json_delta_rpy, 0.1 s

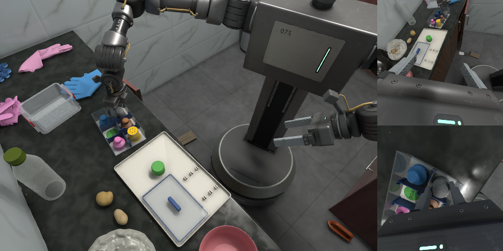R 484 -566 48, 5 -16 -99, -96 -27 0, 44. L 434 61 283, 18 -78 -59, -92 7 -38, 110. Camera 896 26 848, -50 -30 -81, -51 86 0

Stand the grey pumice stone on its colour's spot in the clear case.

{"right": {"position": {"x": -0.3, "y": 0.0, "z": -0.6}, "grip": 0.37}}
